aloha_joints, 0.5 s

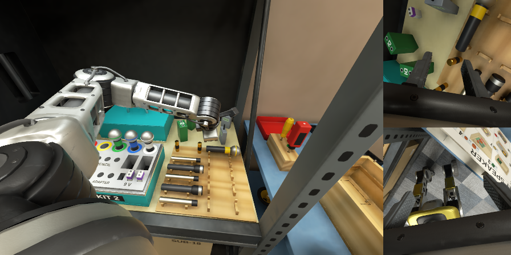R joints 117 48 -80 128 -57 101 -95, 281 -152 1167, 0 0 -100, 0 -100 0, 110. L joints 93 63 -105 115 -132 77 17, 498 332 985, 52 31 -80, -53 -62 -58, 48. Torso joints 456. Base. Head 43 35. Camera 104 60 1346, 59 56 -58, 68 -73 0
[1.619, 1.099, -1.830, 2.008, -2.305, 1.335, 0.289, 0.44, 2.034, 0.838, -1.393, 2.238, -0.999, 1.767, -1.657, 1.00, 0.456, 0.000, 0.000, 0.000, 0.754, 0.619]

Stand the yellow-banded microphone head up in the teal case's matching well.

[1.574, 0.568, -1.869, 1.398, -2.033, 1.520, 0.102, 0.44, 2.035, 0.838, -1.392, 2.235, -0.996, 1.769, -1.658, 1.00, 0.455, 0.000, 0.000, 0.000, 0.754, 0.619]
